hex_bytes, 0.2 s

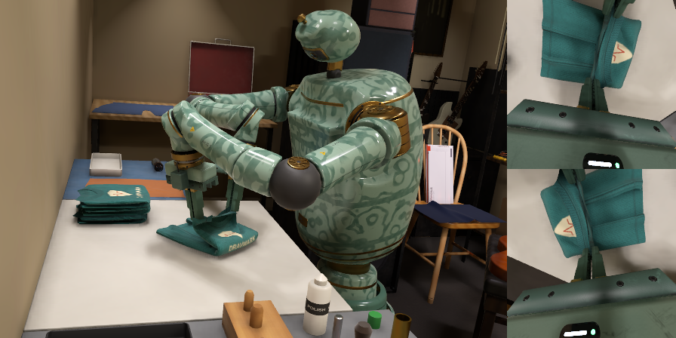R -15 371 1128, -6 98 -21, -79 8 61, 5. L -91 369 1038, 19 98 11, 79 -8 -61, 2. Base. Camera 443, 2 24 97, 100 -9 0

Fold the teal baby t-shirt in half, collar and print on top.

8206F081B8077F77A4FFF7D49338198228027A1FFF86078C7A5
